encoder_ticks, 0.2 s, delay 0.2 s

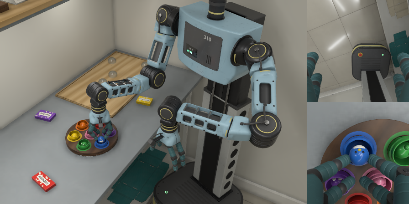R joints 21 -7 -3 85 -6 -106 31, 495 -180 55, 1 0 -100, 89 -46 1, 22, tips 18 -17 131, 19 21 131, -19 10 128, -19 -12 129. L joints 56 45 -72 114 -114 93 -26, 411 151 135, 0 0 -100, 0 -100 0, 112, tips 19 66 131, 19 -66 131, -19 -66 131, -19 66 131. Torso joints 776. Base. Camera 1042 808 1051, -52 -61 -59, -77 64 2
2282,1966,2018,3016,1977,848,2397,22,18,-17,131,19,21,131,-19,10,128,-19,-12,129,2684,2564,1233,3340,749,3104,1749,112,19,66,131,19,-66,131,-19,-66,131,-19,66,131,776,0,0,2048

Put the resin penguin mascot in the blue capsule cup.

2282,1966,2017,3016,1977,847,2397,32,18,-24,131,19,27,131,-19,18,129,-19,-19,129,2684,2564,1233,3340,749,3104,1749,112,19,66,131,19,-66,131,-19,-66,131,-19,66,131,776,0,0,2048
